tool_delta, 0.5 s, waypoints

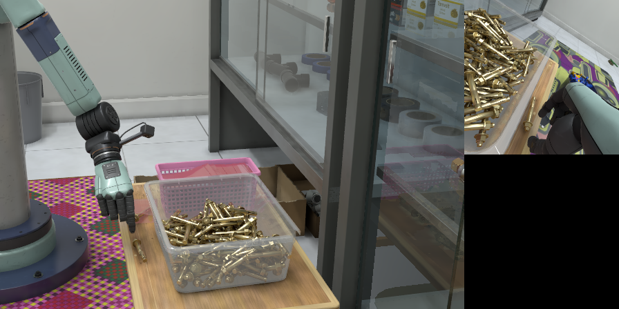R -208 654 1309, 19 98 -6, 25 -10 -96, 19, tips 15 23 124, 15 70 125, 7 44 74, -10 41 66, -21 39 60. Camera 706, 1 35 94, 100 -2 0

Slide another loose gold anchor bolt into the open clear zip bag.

R503531509494508565501t499500500i500500500m500500500r500500499l500500499
